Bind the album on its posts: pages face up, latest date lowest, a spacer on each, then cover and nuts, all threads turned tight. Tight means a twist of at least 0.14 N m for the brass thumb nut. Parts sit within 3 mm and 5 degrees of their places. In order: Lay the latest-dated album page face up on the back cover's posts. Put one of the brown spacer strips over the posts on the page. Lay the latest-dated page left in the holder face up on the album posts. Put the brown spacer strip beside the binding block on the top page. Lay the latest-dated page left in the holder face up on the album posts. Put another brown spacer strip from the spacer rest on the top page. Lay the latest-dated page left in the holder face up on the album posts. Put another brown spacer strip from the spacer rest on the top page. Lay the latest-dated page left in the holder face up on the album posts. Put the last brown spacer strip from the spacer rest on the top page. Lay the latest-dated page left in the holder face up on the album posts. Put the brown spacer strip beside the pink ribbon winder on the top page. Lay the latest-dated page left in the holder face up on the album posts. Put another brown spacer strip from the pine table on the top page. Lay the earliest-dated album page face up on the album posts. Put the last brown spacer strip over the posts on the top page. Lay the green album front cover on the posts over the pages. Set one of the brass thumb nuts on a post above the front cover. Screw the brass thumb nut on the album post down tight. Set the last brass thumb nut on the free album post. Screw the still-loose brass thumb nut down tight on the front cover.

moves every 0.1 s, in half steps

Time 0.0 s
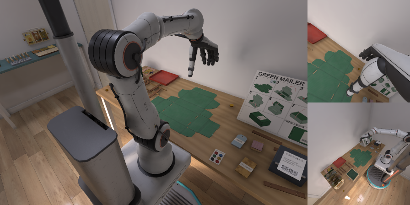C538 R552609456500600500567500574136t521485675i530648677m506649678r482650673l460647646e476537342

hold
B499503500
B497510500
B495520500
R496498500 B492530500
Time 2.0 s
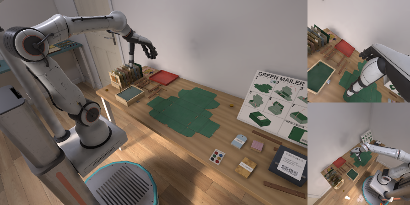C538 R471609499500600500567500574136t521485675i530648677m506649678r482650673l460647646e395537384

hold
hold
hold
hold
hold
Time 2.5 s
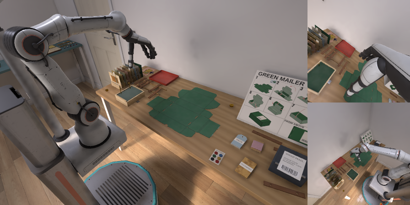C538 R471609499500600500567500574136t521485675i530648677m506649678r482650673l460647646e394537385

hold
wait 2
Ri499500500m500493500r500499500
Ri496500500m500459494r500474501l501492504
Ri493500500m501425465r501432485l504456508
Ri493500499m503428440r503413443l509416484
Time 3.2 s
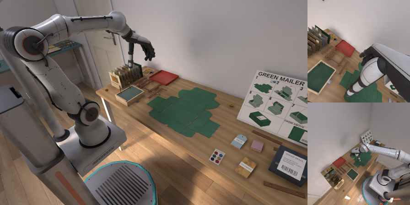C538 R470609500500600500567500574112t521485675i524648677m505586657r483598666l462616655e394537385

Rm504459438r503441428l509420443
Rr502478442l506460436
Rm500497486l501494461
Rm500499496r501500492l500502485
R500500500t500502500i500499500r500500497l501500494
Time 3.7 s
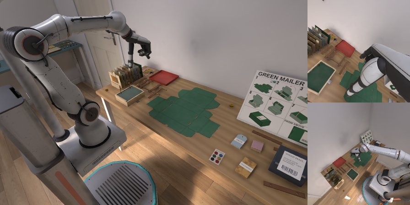C538 R470609500500600500567500574097t521484675i522643678m509562606r486557595l470555587e394537385

R495504509t500507501i500494500
R490508519t500512501i500491500r500500499
R480516537t500515501i500492499
R472524552t500513500i500491499
R465528563t500512500i500489500
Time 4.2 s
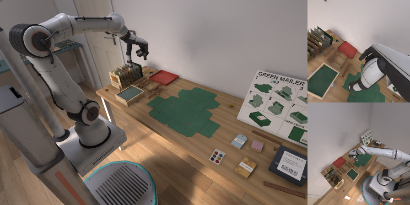C538 R465613509500600499567501574071t522503677i522628678m509562605r486557594l470555585e398536389

R464528569t500512500i500488500
R462530569502502500500t500513500i500488500
R462532569t500511500i500489500
R462530567t500510500i500488500
R464528567t500510500i500488500
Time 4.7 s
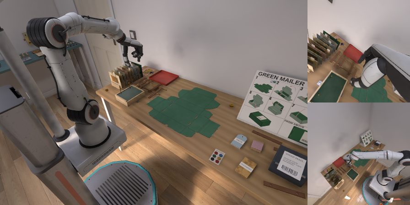C538 R455622528500600499568501573044t522520677i522609678m509562605r486557594l470555585e405535402

R462528569t500509500i500488500
R464530569t500509500i500488500
R462530569t500510500i500488500
R462530567502502502500t500510500i500487500
R464528567t499511500i500487500
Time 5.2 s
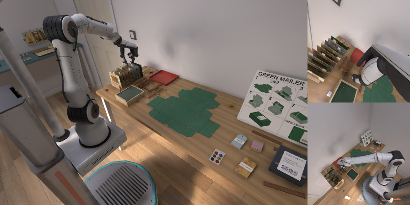C538 R444631547500600499569501573019t522536677i522590679m509562605r486557594l470555585e408537420

R466528567t499511500i500492500
R464530567t500511500i501494500
R462530567t500511500
R462528567504502500500t501505498i501491497m500500499r500500499l500500499
R464526567t500501500i500499500m500500501r500501500
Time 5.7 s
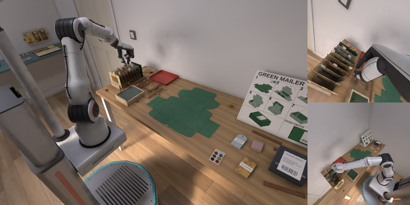C538 R434639567500600499569501572000t522550676i523578677m509562605r486557593l470555585e408543438

R466528565t500501500i500499500m500500501
R469526560t501511497i502492497m500500498r500501498l501500498
R475518545t500501500i500501500m500501500r500500501l501500500
R485510528t500499501i499504501m500500501r500499501
R493502511t499496502m500500501
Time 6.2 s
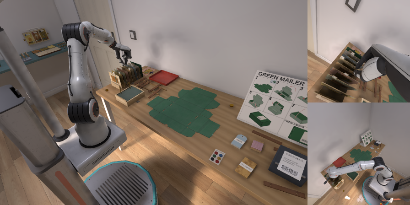C538 R427645580500600499569500572000t522552676i523580678m509562606r486557594l470555584e406550452

hold
hold
hold
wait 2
R502496496
R501496494
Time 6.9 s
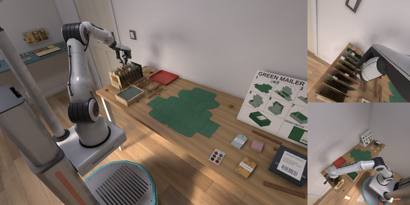C538 R427645580500600500569500572000t521551677i523581678m509562605r486557594l470555584e406550452

hold
hold
hold
R500506496
R500518496
R500530496
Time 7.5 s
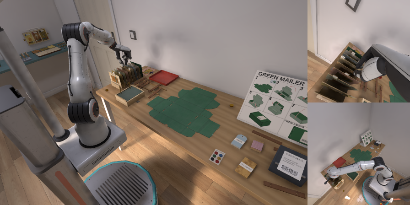C538 R427647579500600500569500572000t521551677i523581678m509562605r486557594l470555584e406550452

R502536498
R502536498500502500500
R500530498
R500522496500500500500
R500516496
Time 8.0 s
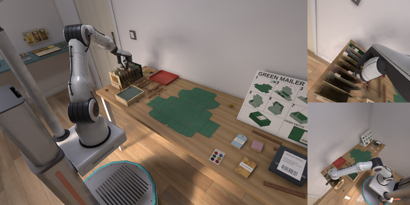C538 R427656579500600500570500572000t521552677i523581678m509562605r486557594l470555584e406552455

hold
hold
Rt500502500i500498500
Rt500505500i500496500
Ri500495500
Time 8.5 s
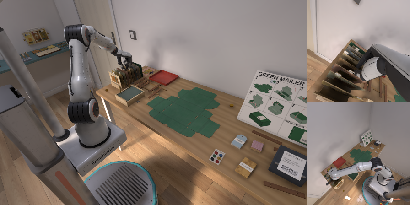C538 R427657579500600500570500572000t521555676i523580678m509562605r486557594l470555584e406552455

Rt500504500i501495500
Rt500501500i500497499
R500492496t501512495i502486494m500500497r500501497l500501498
R500482496t503524490i505475489m500499495r500500496l501500496
R500458498t503529487i506469486r500500496l501501496
